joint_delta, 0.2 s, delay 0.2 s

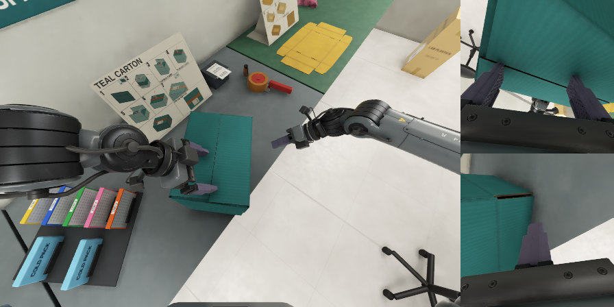R joints 105 55 -120 100 -34 32 -48, 520 -178 103, 4 68 -73, 27 -71 -65, 0. L joints 116 51 -91 138 -58 15 113, 360 63 251, 14 -52 -84, 96 27 0, 94. Torso joints 394. Base. Head 0 64. Camera 222 0 636, 44 0 -90, 0 -100 0

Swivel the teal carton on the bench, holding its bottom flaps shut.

R508502500504496502504501 L524496516489488535513501 T473 B500500500
